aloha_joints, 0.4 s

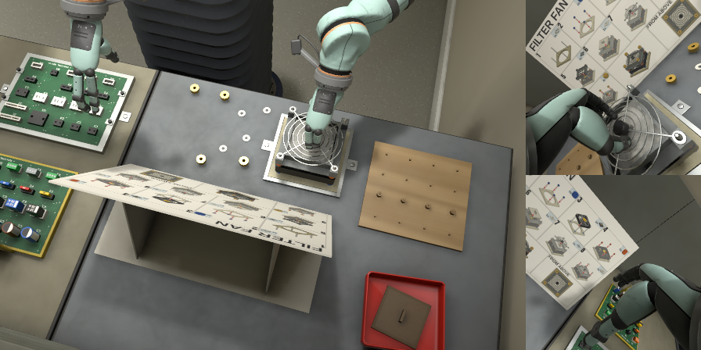R joints 122 25 -119 104 -126 59 -81, 462 15 244, 0 0 -100, 100 0 0, 81, tips 13 -10 103, 18 89 104, 3 90 105. L joints -1 64 -18 118 53 -66 58, 389 364 93, 0 0 -100, -100 0 0, 20, tips 13 -17 104, 13 -62 105, 5 -37 60. Torso joints 375. Base. Camera 841 386 933, -38 -10 -92, -25 97 0
[-0.015, 1.117, -0.308, 2.062, 0.922, -1.149, 1.017, 0.25, 0.013, -0.017, 0.104, 0.013, -0.062, 0.105, 0.005, -0.037, 0.060, 2.121, 0.439, -2.075, 1.817, -2.196, 1.029, -1.410, 1.00, 0.013, -0.010, 0.103, 0.018, 0.089, 0.104, 0.003, 0.090, 0.105, 0.375, 0.000, 0.000, 0.000]

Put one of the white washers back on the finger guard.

[-0.014, 1.137, -0.296, 2.084, 0.945, -1.167, 1.033, 0.26, 0.013, -0.016, 0.104, 0.013, -0.062, 0.105, 0.005, -0.036, 0.062, 2.122, 0.439, -2.075, 1.817, -2.196, 1.029, -1.409, 1.00, 0.013, -0.010, 0.103, 0.018, 0.089, 0.104, 0.003, 0.090, 0.105, 0.375, 0.000, 0.000, 0.000]
